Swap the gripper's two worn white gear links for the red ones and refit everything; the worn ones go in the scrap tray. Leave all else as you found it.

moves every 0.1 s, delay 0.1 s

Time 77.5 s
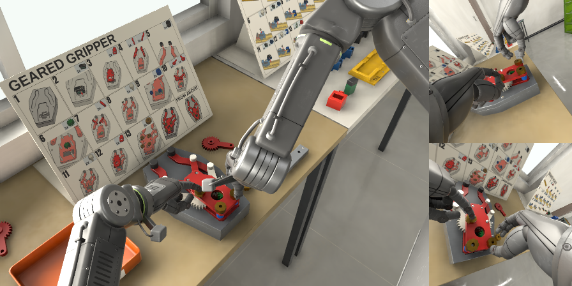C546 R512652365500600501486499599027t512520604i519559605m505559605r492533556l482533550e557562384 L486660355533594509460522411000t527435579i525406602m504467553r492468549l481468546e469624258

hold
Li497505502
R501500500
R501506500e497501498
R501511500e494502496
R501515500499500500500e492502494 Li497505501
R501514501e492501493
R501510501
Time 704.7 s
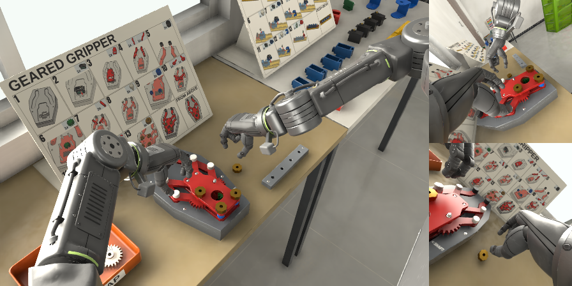C546 R513660396492600502422492562016t512520605i512559606m505536562r492533555l482533550e603602413 L481650366529596503446519418036t513485605i520437606m505437605r492467555l482467550e469606274

hold
hold
hold
L501499499
hold
hold
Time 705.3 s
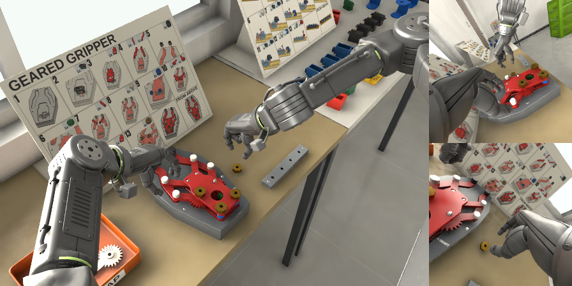C546 R515659395500600500425500566016t512520605i512559606m505536562r492533555l482533550e600601413 L478650366532595503448521417036t513485605i520437606m505437605r492467555l482467550e469608275

hold
L501499500
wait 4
Lt504498500i500497500
Lt525486498i501481499m500490502r500500506l500501501
Lt541468487i502465492m500471501r499494527l500501512
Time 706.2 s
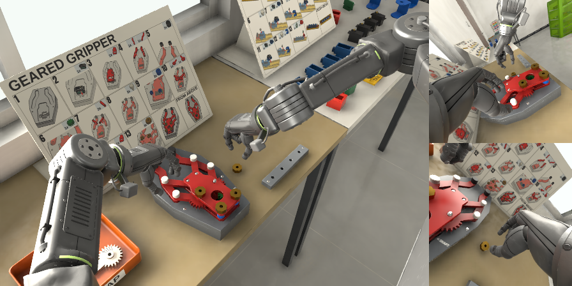C546 R515659395500600500425500566016t512520605i512559606m505536562r492533555l482533550e600601413 L478650366532595503448521417036t516484605i520434606m505436606r492467555l482467550e470608275

Lt539453473i502454481m499452492r496460545l494482534
Lt515447463i501463478m499452482r495422527l485445530
Lt493456468i500480485m499466481r495424500l484433507
Lt490476481i500493493r496456484l490454491
Lt497494495i500499499m499496496
